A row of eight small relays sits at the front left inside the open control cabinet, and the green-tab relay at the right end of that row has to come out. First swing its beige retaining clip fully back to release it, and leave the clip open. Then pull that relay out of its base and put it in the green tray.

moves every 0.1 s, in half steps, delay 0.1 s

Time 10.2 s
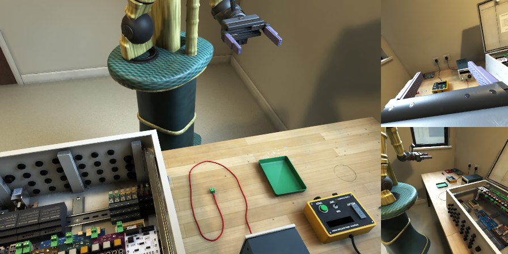C543 R551582423533507406406506467110e491510477

hold
R491502495504502498500
R476508485508506497495
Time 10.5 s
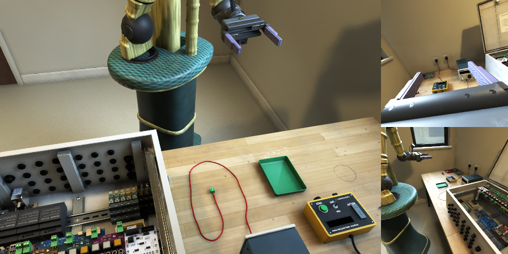C543 R550582423533508406406506468110e491510477

R458516471514512493500
R445522460521518489497
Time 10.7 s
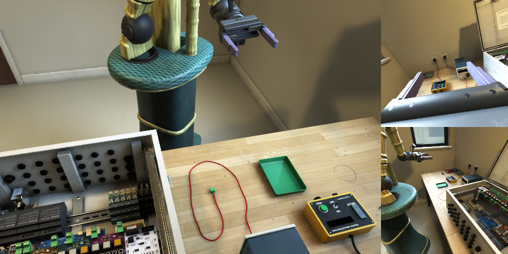C543 R547583420530511405405509471105e489510477

R436524455523520486500
R433524452525522487496
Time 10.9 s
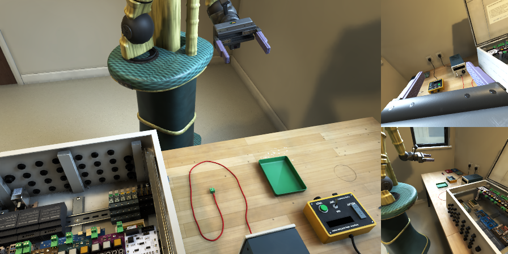C543 R541586416524517404404516479102e487509477

R432526451525522487500
R433526452525520487497
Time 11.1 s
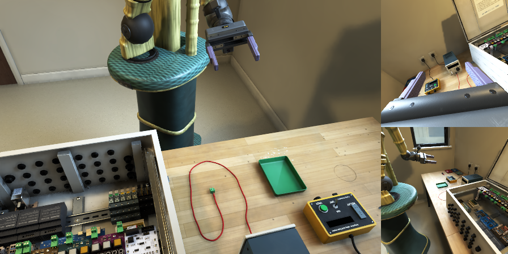C543 R533589410517525405403522489098e483508477

R430526452525520487500
R430526452525522487496
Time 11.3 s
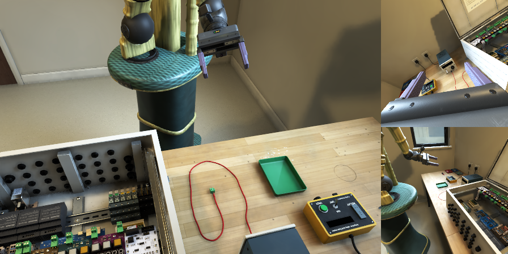C543 R525592405511533406404528499095e480507477

R433526452525522487500
R433526452526520488497
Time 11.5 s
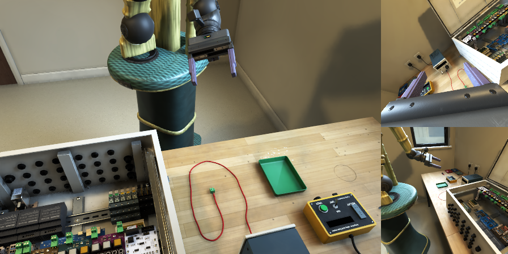C543 R519594401507540408405532507091e476506476

R430526452526520488500
R430526452525522487496
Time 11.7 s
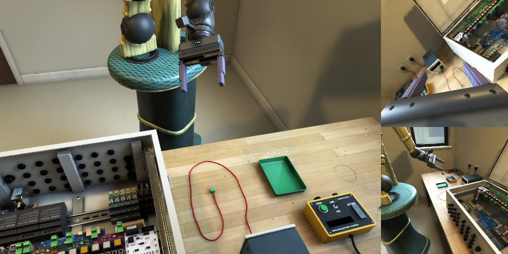C543 R510598394500550414409535520088e474506476

R433526452525522487500
R433526452523520489497
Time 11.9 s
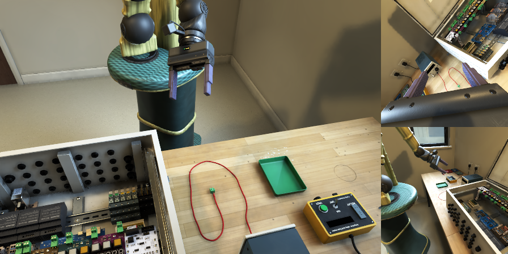C543 R502601389496558419413538531084e472506475

R432526451523520489500
R432526451525522487497
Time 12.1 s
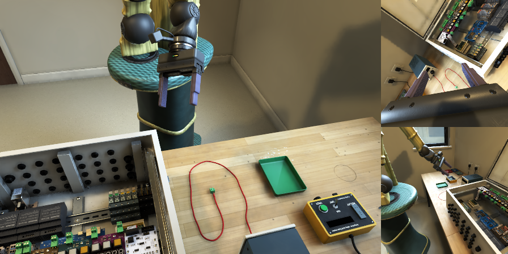C543 R495604384493566425417538542081e470506472

R436524455525520487500
R441522458521518489500
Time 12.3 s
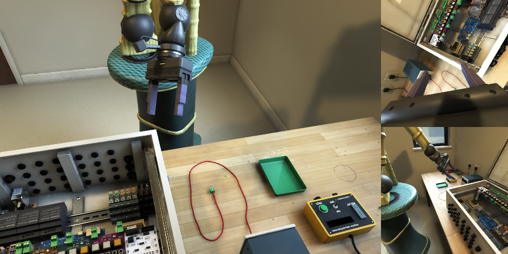C543 R487607378490573433423538552078e469507468

R442520460519518490496
R441520458521518489500
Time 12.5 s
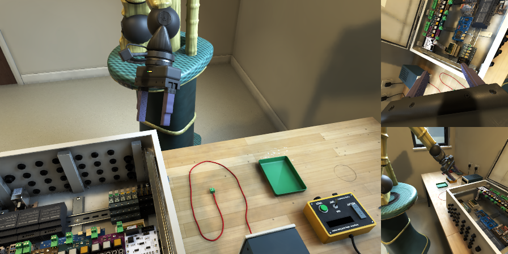C543 R481610374489579439429537560074e468508464

R439524457522518487497
R438528456523520489500
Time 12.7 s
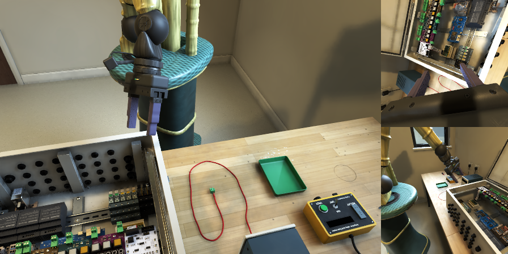C543 R476611370489582444434535566074e465510459

R439532457523520489496
R444538461525520487500
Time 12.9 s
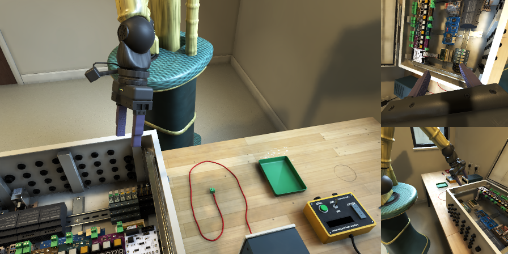C543 R467615364489589455442531576067e460513452

R448544465525520487500
R457550470525522487500
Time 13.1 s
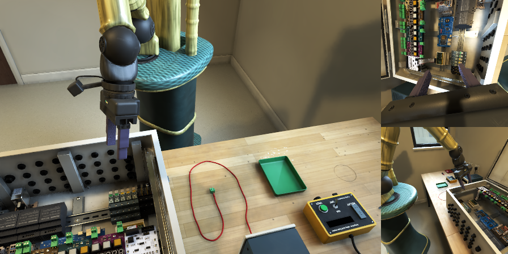C543 R461620360491593465450526583067e454517444

R466556475525522487500
R475564480525520487500
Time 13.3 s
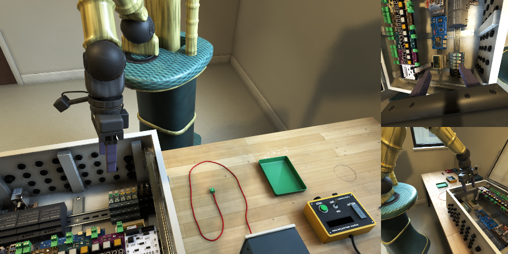C543 R458624357492596472456522587067e448522437

R481570486522520487500
R488576492521518489500
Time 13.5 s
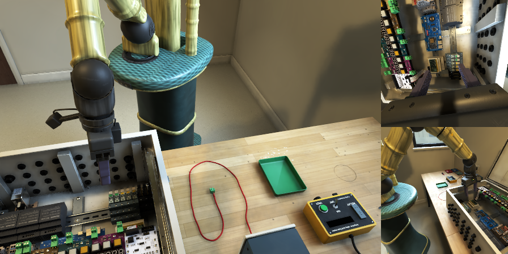C543 R454633355497599484466514593067e444529429

R494578498518516492500
R498564499510510495500
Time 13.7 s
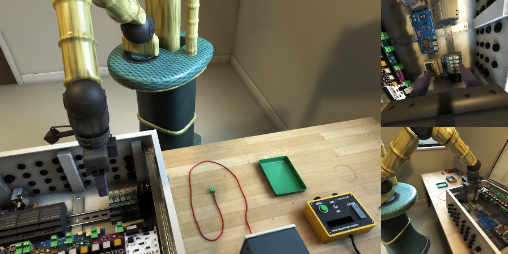C543 R453642354500600492473508596067e441535423

R500544500
R502520501500500500500
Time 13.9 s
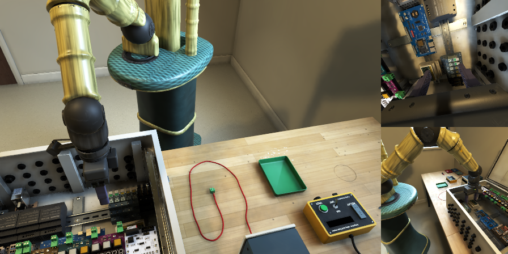C543 R453648354501600495476505597067e440541419

R502506501
hold
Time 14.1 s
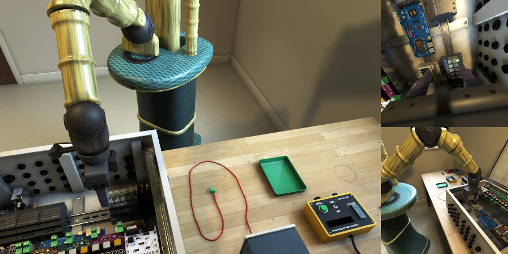C543 R453650354501600495476505597067e440542418

R499498502
R499502502
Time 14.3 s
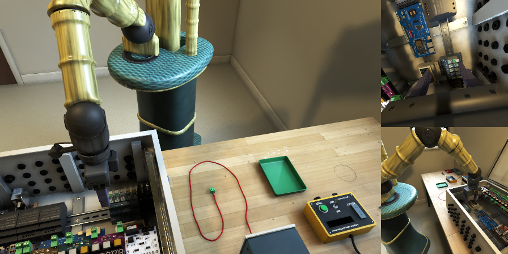C543 R453650354501600495476505597067e440542418

R499520502
R499540504500498500500
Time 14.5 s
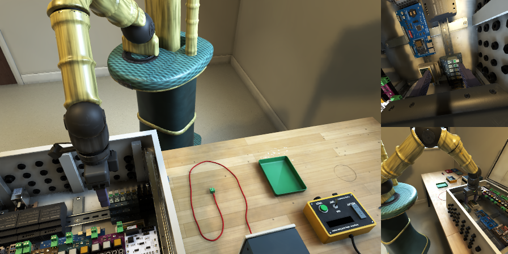C543 R453651354501600495476505597067e440542418

R498552506
R496552505
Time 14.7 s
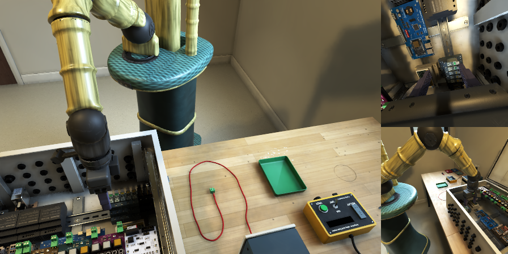C543 R453656355501600495475505597067e440544416

R497538503
R499524502
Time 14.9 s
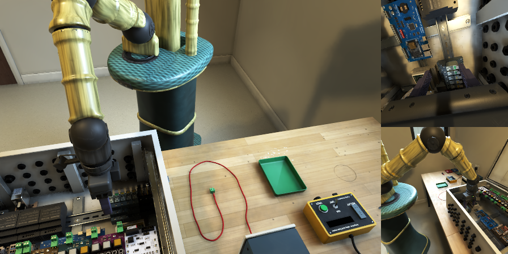C543 R452662355501600495475505597067e440547414

R499514502
R500512503
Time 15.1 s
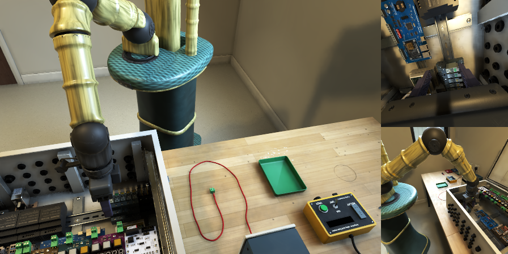C543 R452663355501600495475505597067e440549413

R499514504
R499518507
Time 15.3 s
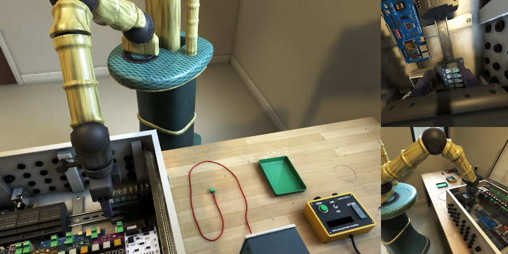C543 R452664355501600495475505597067e440549413

R498520509
R497520513
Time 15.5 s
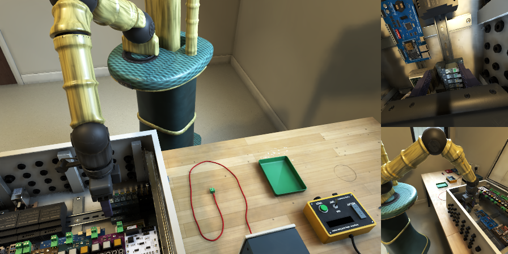C543 R452664356501600495475505597067e440549413

R497520516
R498516511
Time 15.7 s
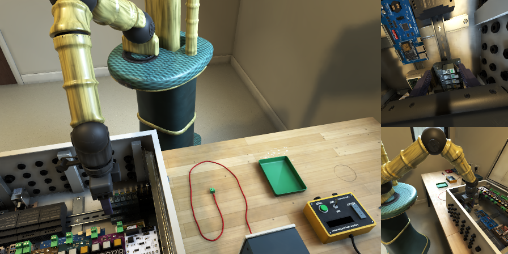C543 R452664357501600496475504597067e440549413

R499512507
R499508504
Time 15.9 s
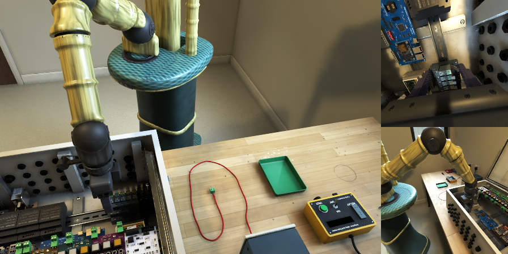C543 R451665359501600497475503597068e439549413

R499504504
R498502506
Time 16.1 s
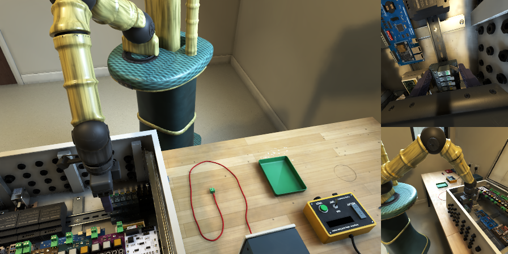C543 R451665360501600496475504597067e439548414

R498492509
R498480506
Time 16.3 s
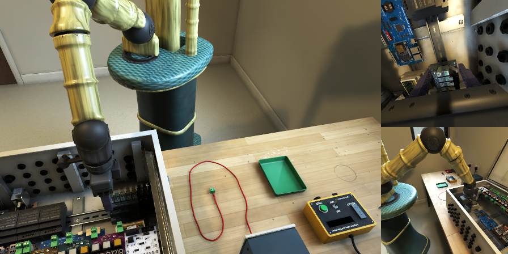C543 R451666361501600496475505597067e439548414

R500478503502498501500
R501484498504498501468
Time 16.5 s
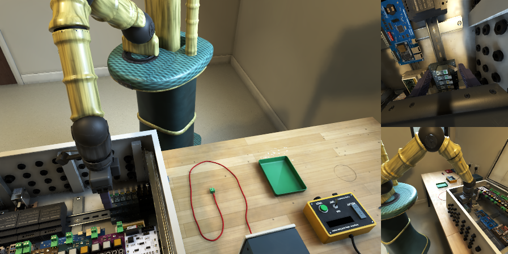C543 R451663361501600495475505597067e439546415

R502492491506500500500
R502500491507500501500
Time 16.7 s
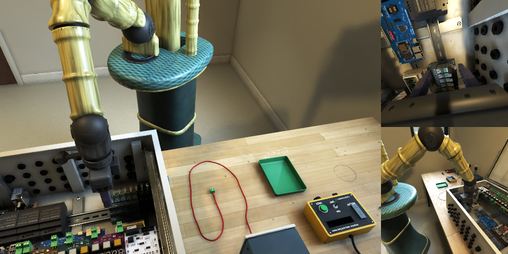C543 R451662361501600497475503597055e439546415

R502502494
hold
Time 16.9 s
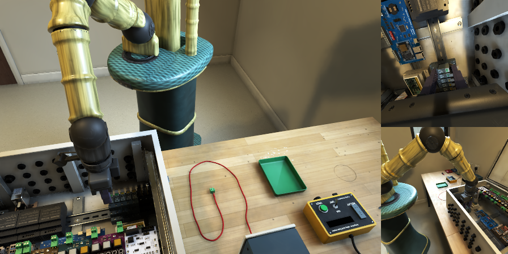C543 R451662360500600500474500597035e439547414

R500500500
hold
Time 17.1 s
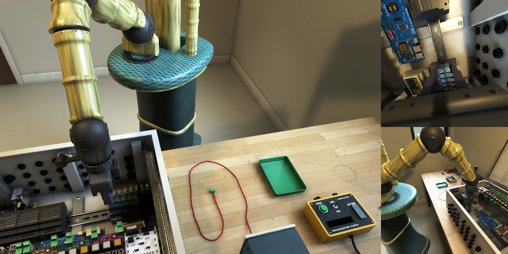C543 R451662360500600500474500597035e439547414

hold
hold
R500506500
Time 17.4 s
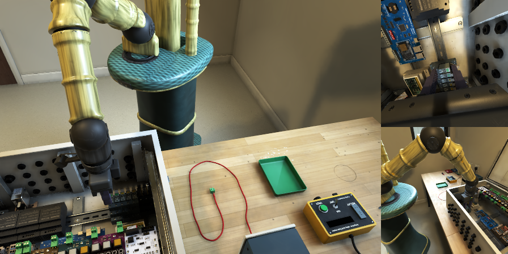C543 R451662360500600500474500597035e439547414

R501514498500502500500
R501516498
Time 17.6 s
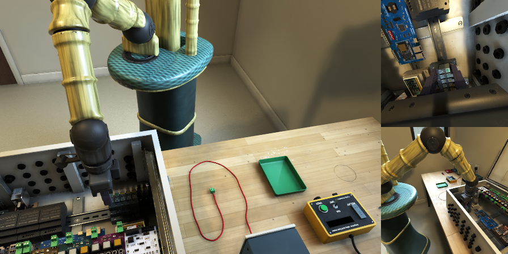C543 R451663360500600500475500597035e439548414

R500514500
R499510502
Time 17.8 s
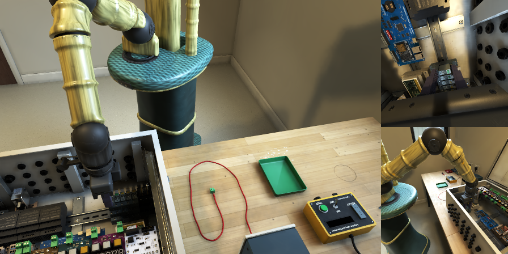C543 R451665359500600500475500597035e439549413

hold
R500502500
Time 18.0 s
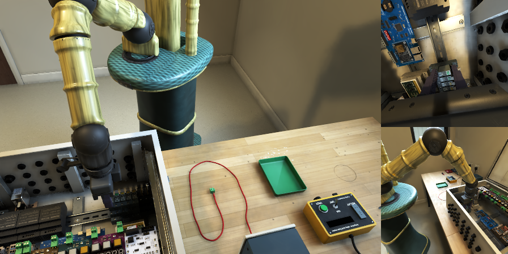C543 R451666359500600500475500597035e439550412

R500502500500500500465
hold
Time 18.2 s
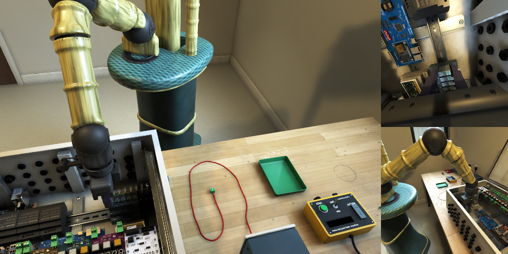C543 R451666359500600500475500597035e439550412

hold
hold
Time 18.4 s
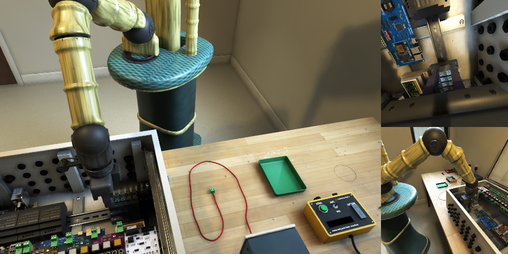C543 R451666359500600500475500597028e439550412

R499500502
R499492502
R499484502
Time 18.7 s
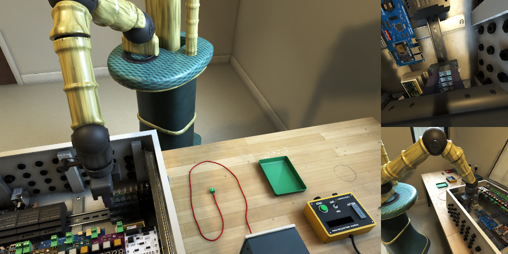C543 R451666359500600500475500597028e439550412

R499476502
R499466502
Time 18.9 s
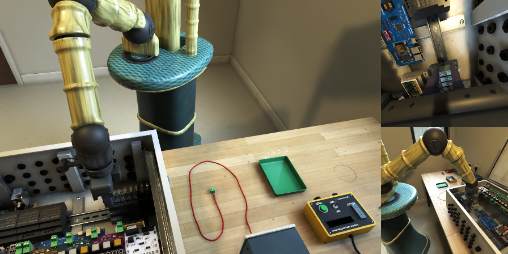C543 R451666359500600500475500597028e439550413

R499458502
R500454503
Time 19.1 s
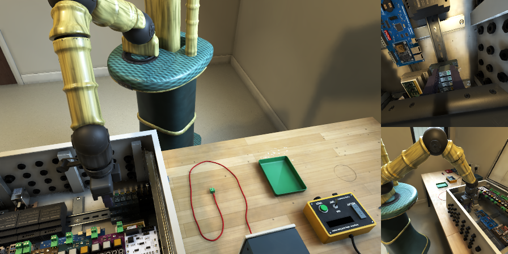C543 R451665359500600500475500597028e439549413

R500474500
R501476498
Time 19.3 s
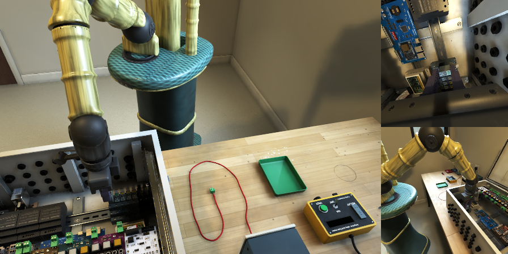C543 R451659360500600500475500597028e439546415

R502468501
R502464501
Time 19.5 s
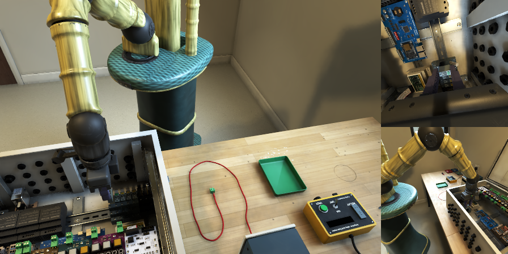C543 R451658359500600500475500597028e439544416

R500466500
R500470500
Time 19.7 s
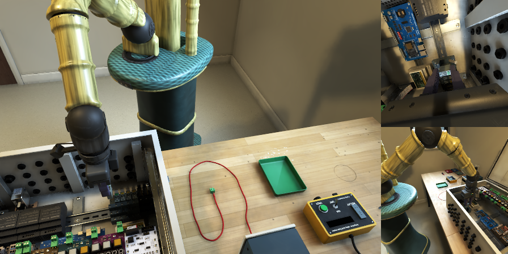C543 R451653359500600500475500597028e439542418

R499482502
hold
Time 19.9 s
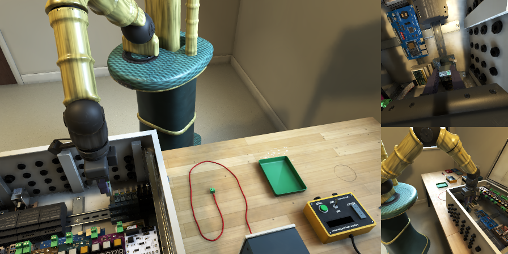C543 R451650359500600500475500597028e439541419

hold
hold
